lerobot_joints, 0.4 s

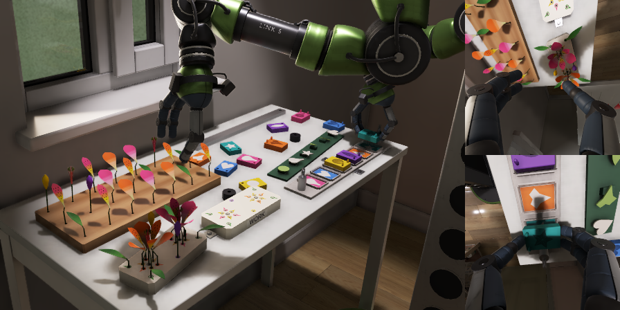R joints 11 -17 91 -8 -112 -12, 258 -270 56, 2 0 -100, 100 0 2, 53, tips 0 -35 145, 12 34 146, -12 34 146. L joints 30 -14 117 -32 -112 -55, 317 421 221, 24 14 -96, -92 35 -18, 64, tips 0 41 146, 12 -40 147, -12 -40 147. Torso joints 789. Base. Camera -318 1021 608, 58 -69 -43, -76 -65 4
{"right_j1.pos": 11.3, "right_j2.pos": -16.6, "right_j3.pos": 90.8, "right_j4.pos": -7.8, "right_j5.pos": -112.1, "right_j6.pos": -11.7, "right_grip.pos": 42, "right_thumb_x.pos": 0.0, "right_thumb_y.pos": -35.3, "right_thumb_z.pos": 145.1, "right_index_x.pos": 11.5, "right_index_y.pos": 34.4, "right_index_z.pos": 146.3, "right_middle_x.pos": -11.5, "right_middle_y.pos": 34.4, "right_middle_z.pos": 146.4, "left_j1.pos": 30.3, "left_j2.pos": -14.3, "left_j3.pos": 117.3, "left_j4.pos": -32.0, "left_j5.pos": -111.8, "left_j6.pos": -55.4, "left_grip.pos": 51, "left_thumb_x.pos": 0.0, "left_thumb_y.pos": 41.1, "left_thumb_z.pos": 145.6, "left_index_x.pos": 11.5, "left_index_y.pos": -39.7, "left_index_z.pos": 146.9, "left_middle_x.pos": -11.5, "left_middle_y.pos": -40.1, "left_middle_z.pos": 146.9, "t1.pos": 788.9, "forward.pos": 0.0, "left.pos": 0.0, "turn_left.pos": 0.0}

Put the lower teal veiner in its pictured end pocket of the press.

{"right_j1.pos": 11.4, "right_j2.pos": -14.5, "right_j3.pos": 85.1, "right_j4.pos": -7.4, "right_j5.pos": -109.7, "right_j6.pos": -10.9, "right_grip.pos": 30, "right_thumb_x.pos": 0.0, "right_thumb_y.pos": -29.1, "right_thumb_z.pos": 144.1, "right_index_x.pos": 11.5, "right_index_y.pos": 29.0, "right_index_z.pos": 145.4, "right_middle_x.pos": -11.5, "right_middle_y.pos": 29.0, "right_middle_z.pos": 145.5, "left_j1.pos": 30.3, "left_j2.pos": -14.3, "left_j3.pos": 117.3, "left_j4.pos": -32.0, "left_j5.pos": -111.8, "left_j6.pos": -55.4, "left_grip.pos": 51, "left_thumb_x.pos": 0.0, "left_thumb_y.pos": 40.6, "left_thumb_z.pos": 145.6, "left_index_x.pos": 11.5, "left_index_y.pos": -39.4, "left_index_z.pos": 146.9, "left_middle_x.pos": -11.5, "left_middle_y.pos": -40.0, "left_middle_z.pos": 146.9, "t1.pos": 788.9, "forward.pos": 0.1, "left.pos": 0.1, "turn_left.pos": 0.0}
